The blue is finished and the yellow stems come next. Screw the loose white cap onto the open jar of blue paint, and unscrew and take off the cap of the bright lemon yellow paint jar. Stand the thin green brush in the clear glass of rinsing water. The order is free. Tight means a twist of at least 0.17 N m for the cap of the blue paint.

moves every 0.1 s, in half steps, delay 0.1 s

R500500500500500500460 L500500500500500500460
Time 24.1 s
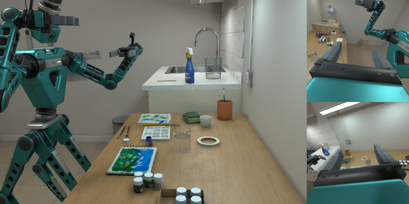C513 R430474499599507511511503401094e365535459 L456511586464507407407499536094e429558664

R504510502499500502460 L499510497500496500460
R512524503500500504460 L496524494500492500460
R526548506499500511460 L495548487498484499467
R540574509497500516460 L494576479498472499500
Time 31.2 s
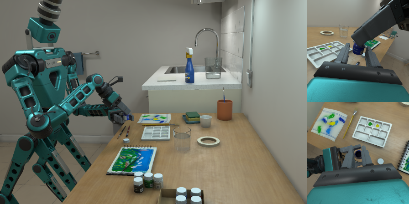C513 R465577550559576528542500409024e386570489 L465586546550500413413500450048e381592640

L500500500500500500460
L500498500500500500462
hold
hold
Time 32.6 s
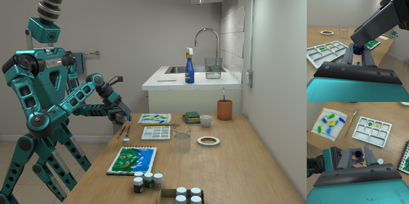C513 R465577550559576527542500409040e386570489 L465586546550500413413500450028e381592640

R494468495486480506500
R495472488478466509500
R497480483473450509500
R497488479468440511500
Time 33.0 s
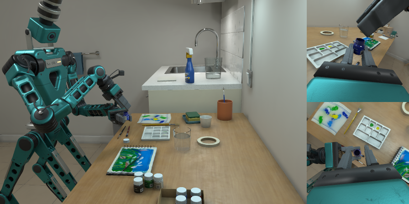C513 R464571548550582528560490421040e392564487 L465586546550500413413500450028e381592640

R497496474465432512500e531456491
R499498470465428512500e530458497
R497500470465426512500e531458500
R497498470463426511500e530452497
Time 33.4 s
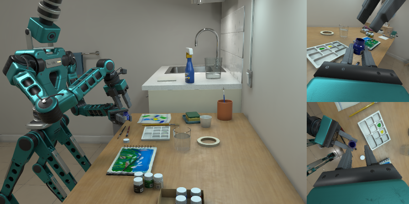C513 R464570542527593525592482466040e399553485 L465586546550500413413500450028e380592640

R498498468463426511500e531440495
R501504467466426510500e525432490
R501512467471426508500e517446493
R502526468477424506500e505460489
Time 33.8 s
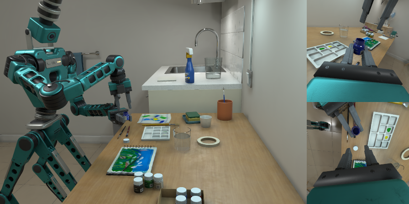C513 R464570535509599509596488526040e406541484 L465586546550500413413500450028e381592640

R502544470484422505500e498480490
R502554470491420505500
R502562472494418504500
R503564477496424503503
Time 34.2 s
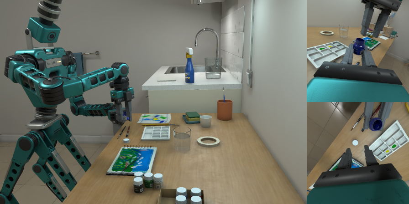C513 R464580528502600502564497577040e406536482 L465586546550500413413500450028e381592640

R502564483496432503500
R501554489497446501500
R500538496500462500500
R501522498500480500500
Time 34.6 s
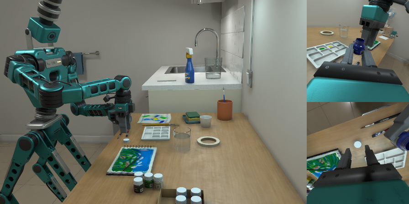C513 R464593525500600500522500598043e405539482 L465586546550500413413500450028e381592640

R500510500
hold
hold
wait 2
R500506500
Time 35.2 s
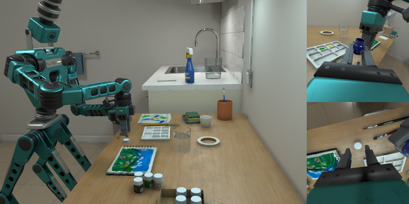C513 R464595525500600500516500599043e404540482 L465586546550500413413500450028e381592640

R500514500
R499526502
R499532502
R499532502
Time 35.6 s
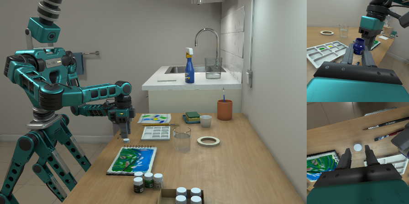C513 R464600525500600500516500599043e404541482 L465586546550500413413500450028e381592640

R500526500
R500518500
R500510500
R500504500
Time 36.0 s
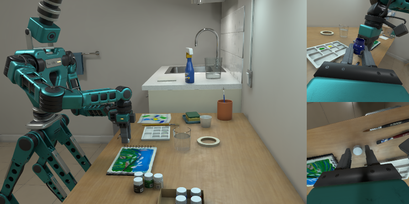C513 R464605525500600500516500599043e404543483 L465586546550500413413500450028e381592640

R498502499
hold
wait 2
R500500500500500500480
hold
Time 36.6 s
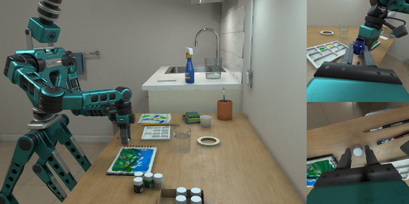C513 R464605525500600500516500599043e404544483 L465586546550500413413500450028e381592640

hold
hold
hold
hold
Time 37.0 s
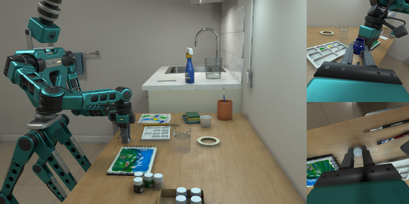C513 R464605525500600500516500599027e404544483 L465586546550500413413500450028e381592640

R500494500
R500486500
R502470501500494500500 L498500499500502500500
R500448504500484500500 L498500499500508500500
R501424507500470500500 L498500499500518500500
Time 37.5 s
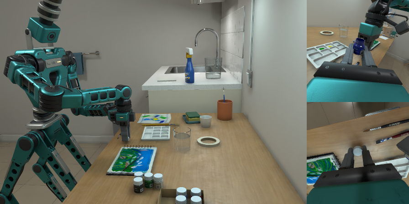C513 R464602525500600500515500599027e404542483 L465586546549500413413500451028e381592640

R501406512500452500500 L499500497500528500500
R502400519500440500500 L497502496500534500500
R501408530499438502500 L495500497500538500500
R501430543499446502500 L496500500500540500500
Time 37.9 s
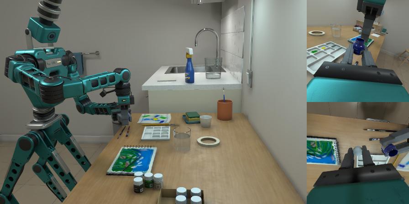C513 R464582528501600500480500598027e407534482 L464586545532500405405500468028e390590644

R503458562500456500500 L496500500500542500500
R504480573500466500500 L496502498500542500500
R505492576500472500500e532480543 L496502500500542500500
R503498562500478500500e528480538 L495500502500540500500
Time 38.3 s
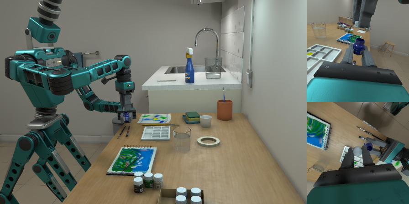C513 R465571540500600500447500585027e414528489 L463586545501500400400500499028e403585643

R501500543500486500500 L495500502502536501500
R502500523500494500500 L497500501502530501500
R500500509 L497500501500520500500
R499500502 L497500501501512498500
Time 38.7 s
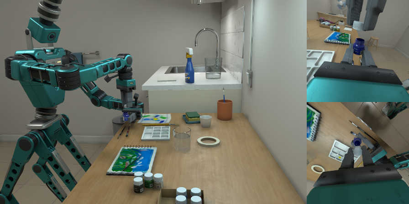C513 R465571551500600500438500578027e418526496 L462586545473500404404500527028e415577637

L500500500
hold
hold
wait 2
R497506496
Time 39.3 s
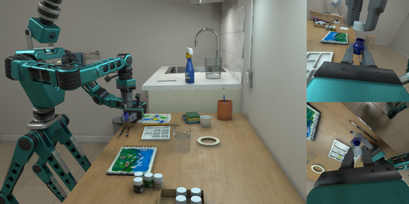C513 R465571551500600500438500578027e418526496 L462586546468500405405500532028e417575636

R492512494
R489516490
R489518490
R492518494
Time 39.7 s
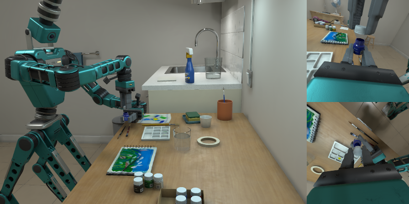C513 R464573549500600500438500578027e417527494 L462586546468500405405500532028e417575636

R496518498
R500516500
R500516500
R500512500
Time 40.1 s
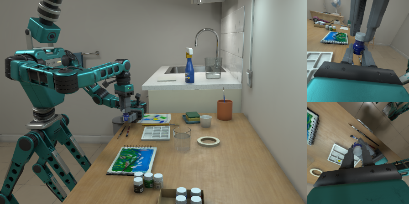C513 R463577549500600500438500578027e416529493 L462586546468500405405500532028e417575636

R500508500
R500506500
hold
hold
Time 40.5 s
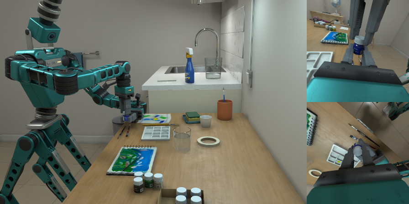C513 R463579549500600500438500578027e416530493 L462586546468500405405500532028e417575636

R500500500500526500500 L501498498500496500500
R500500500500558500500 L501498498500492500500
R500502500500580500500 L500500500500490500500
R500502500500592500500 L500500500500488500500
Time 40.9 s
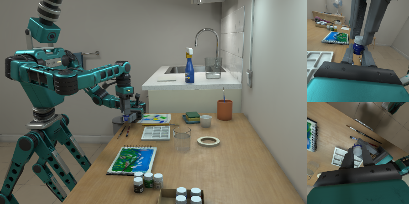C513 R463579549500600500456500590027e416530493 L462586546471500404404500529028e416576637

R500502500500600500500 L503500499500486500500
R500502500500602500500 L503500499500486500500
R500502500500600500500 L503500499500484500500
R500502500500600500500 L502498501500482500500
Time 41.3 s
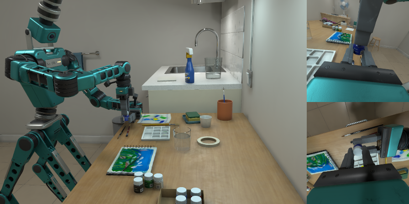C513 R463579549500600500529500596027e415532493 L462586545481500402402500519028e411580639

R499502502500600500500 L502498501500482500500
R500502500500600500500 L502498501498482499500e469518505
R500502500500602500500 L503500499498482499500
R500502500500602500500 L503498499500482500500
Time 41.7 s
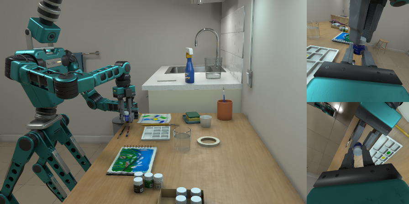C513 R463579549500600501587500549027e415534493 L463586546494500400400500506028e405584642

R500502500500600500500e499518506 L504498502500482500500
R500502500500600500500 L502498501500482500500
R500504500499602502500 L502500501500480500500
R498502499499602502500e501502503 L502498501498480499500
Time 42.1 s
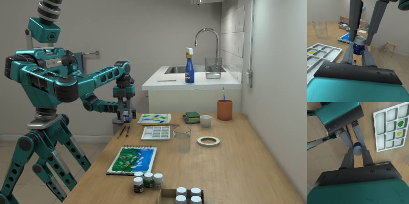C513 R463579549500600500596500474027e415537494 L463586546509501400400500491028e399587644

R498502499500600500500e501494498 L502500501498480499500
R498502499500600500500 L503500499500482500500
R500502500500602500500 L503500499500482500500
R500502500500602500500e502498501 L504500502500482500500
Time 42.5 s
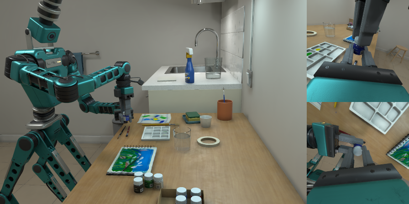C513 R463579549500600500550500414027e415537494 L464586545523500403403500477028e393589645

R500502500500600500500 L502500501500482500500
R500500500500600500500e500500500 L502498501500482500500
R498502499500602500500 L502500501500484500500
R500502500500602500500 L502500501498486499500
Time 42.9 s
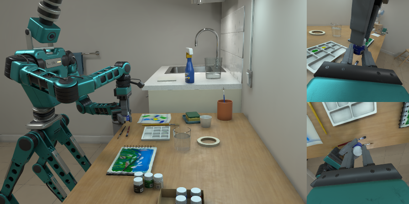C513 R463579549500600500475500403027e415537494 L464586546537501407407500463028e388591645

R500502500499600502500e501492498 L502500501500486500500
R500500500500600500500 L502498501500488500500
R498500499500600500500 L502498501498490499500
R498502499500598500500 L502500501500490500500
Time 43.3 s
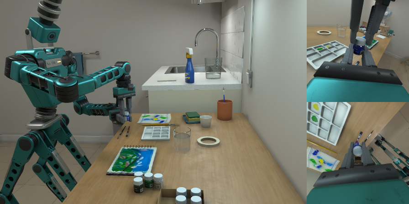C513 R463579549500600500415500448027e415537494 L465586546546500411411500454028e384592643

R500502500500582500500
R500502500500562500500
R500502500499544502500
R500502500500530500500
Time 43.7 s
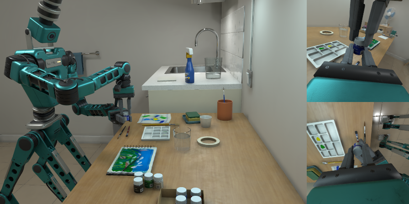C513 R463580549500600500400500507027e414540495 L465586546549500413413500451028e382592642

R500502500500518500500
hold
hold
L503498504498496499518
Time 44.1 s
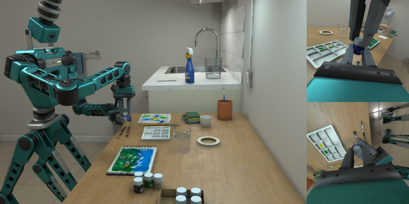C513 R463580549500600500402500520027e414540496 L464586546549500413413500451028e383592642

hold
hold
hold
hold
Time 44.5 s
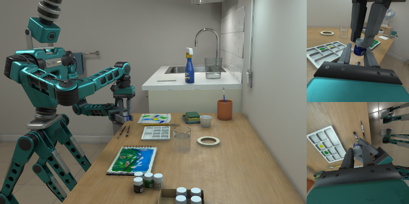C513 R463580549500600500402500521027e414540496 L465586546550500413413500450043e382592643

L498502499
hold
L494502508
R502498496 L488502521
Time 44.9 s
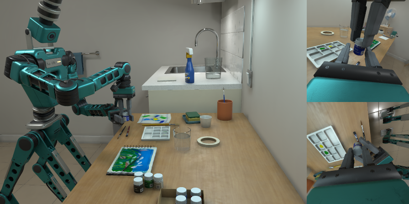C513 R463580549500600500402500521027e414540496 L465586546550500414414500450046e382592642

R509498487500502500500 L477500538
R519500474500504500500 L470500552
R537502451500508500500 L466500559
R553504428500512500500 L467500557
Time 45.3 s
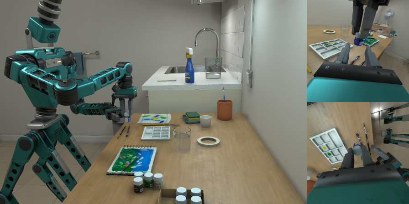C513 R466580545500600500403500523027e414540495 L459586556550500414414500450046e377592650

R562506415500518500500 L474500543
R565508409499522497500 L485498526
R565512409499522497500 L494498513
R562516415498520499500
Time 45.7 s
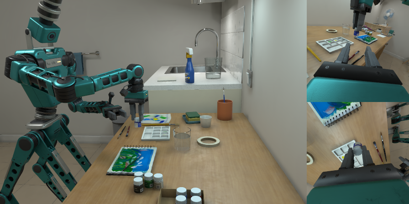C513 R480582525500600500407500537027e414537493 L454586564550500414414500450046e371591659

R551526433498518499500
R535540455499514497500
R519550476
R506552492500502500500
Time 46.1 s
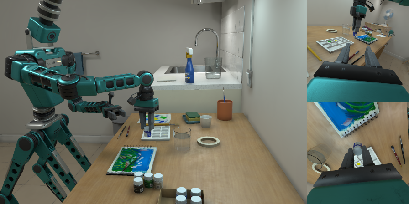C513 R490589512500600500412500548027e417535498 L454586564550500414414500450046e371591660

R502544501500502500500
R502530501
R500518500
R499510502
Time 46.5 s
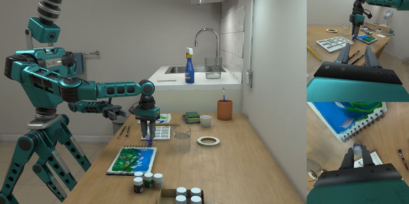C513 R490597511500600500413500548027e418538500 L454586564550500414414500450046e371591660

R499504502
hold
hold
R500502500500500500511
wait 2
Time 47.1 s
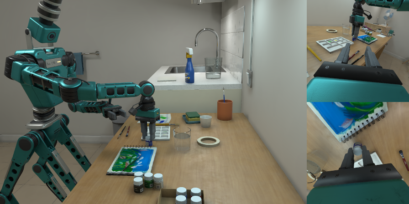C513 R490598512500600500412500548027e417539500 L454586564550500414414500450046e371591660

hold
R500494500
R500484500
R499470493498498499500
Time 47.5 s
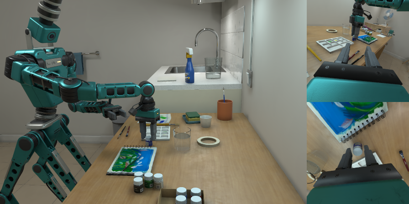C513 R490598512500600500412500548038e417539500 L454586564550500414414500450046e371591660

R497456483495492497500
R495446464487480494500
R494442439478468489500
R489446419472460489500
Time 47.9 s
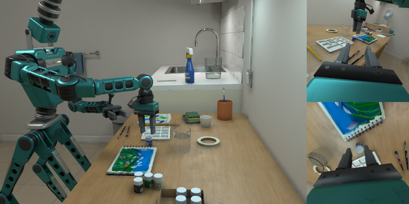C513 R490589507503600495409505541038e416535495 L454586564550500414414500450046e371591660

R486452406468456489500
R483464398465454490500
R480478395463456493500
R478486391462458497500
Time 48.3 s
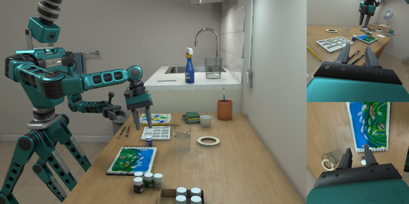C513 R487578487517595474402519506038e407530481 L454586564550500414414500450046e371591660

R476492390458458499500
R474496389458460499500
R476498390460460500500
R480502396460462500500
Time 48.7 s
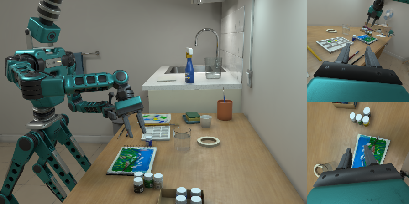C513 R481576463530583454406517469038e394529469 L454586564550500413413500450046e371591660

R485512408464466500500
R494522426471474499500
R502532445478482500500
R509532469487488500500
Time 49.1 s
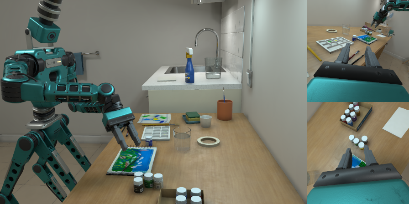C513 R478578442544569443418504443038e382529463 L454586564550500414414500450046e371591660

R508526484493494501500
R506516492
R504506497498500499500
R500502500
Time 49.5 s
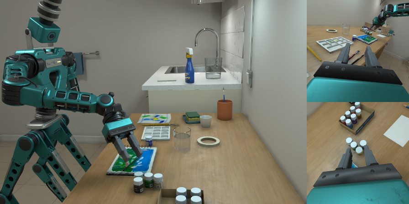C513 R480584437547565441422500438038e383531464 L454586564550500414414500450046e371591660

hold
hold
hold
R501508498499500497497
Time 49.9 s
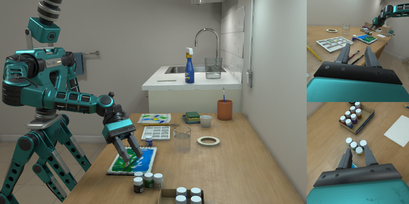C513 R480584437547565440421500438038e383531464 L454586564550500414414500450046e371591660

R504520495495500496500
R507534490490500493500
R511542487488500492500
R512540486492500494500e516516512
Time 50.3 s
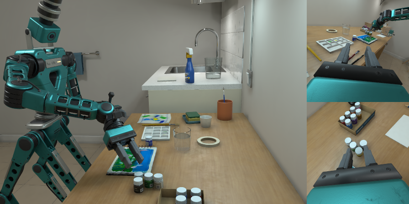C513 R481590435549560437421500438035e384534465 L454586564550500414414500450046e371591660

R512530486
R510516489499500497500
R504510493498500499500
hold
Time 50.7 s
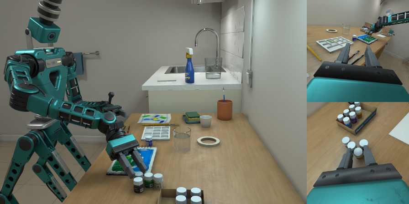C513 R483596433551557435421500438035e387537467 L454586564550500414414500450046e371591660

hold
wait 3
R502500501500500500487
hold
R500500500
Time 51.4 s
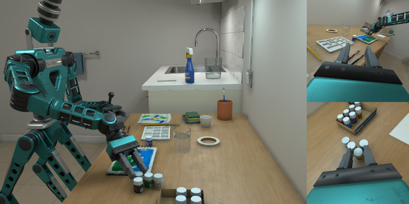C513 R484596433551557435421500438033e387537467 L454586564550500414414500450046e371591660

hold
hold
hold
R500496500
R499490502
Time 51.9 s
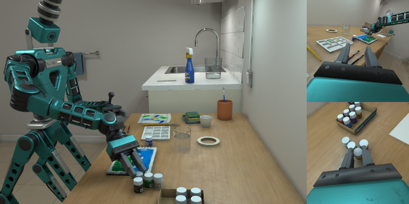C513 R483596433551557435421500438027e387537467 L454586564550500414414500450046e371591660

R496472507502496501500
R494452513503490504500
R491442527503482504500
R491442549505474504500
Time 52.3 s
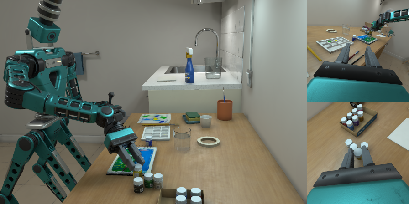C513 R482588435553558439425499434027e384534465 L454586564550500414414500450046e371591660

R488454574504466506500
R488470597504460506500
R486484609505460507500
R486488615505460507500e478486491
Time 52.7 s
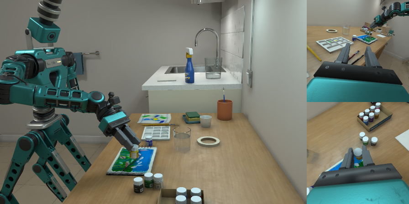C513 R480579453565562456445499416027e375529460 L454586564550500414414500450046e371591660

R487492618503460504500e487484494
R484496619502460501500
R484498619503462499500
R484498619502464496500
